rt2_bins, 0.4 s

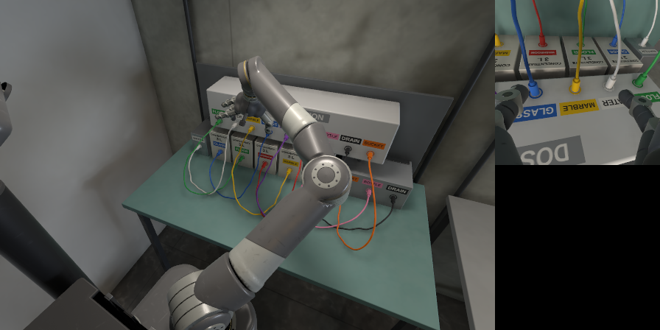R 688 233 1122, 38 28 -88, -18 96 23, 128, tips 0 -81 174, 30 124 157, 0 70 178, -30 124 157. Base. Camera -73 -213 1648, 65 40 -65, 50 -86 -2

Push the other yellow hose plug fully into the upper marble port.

0 96 72 168 108 126 121 53 128 136 130 128 128 128 128 128 128 128 128 128 128 128 128
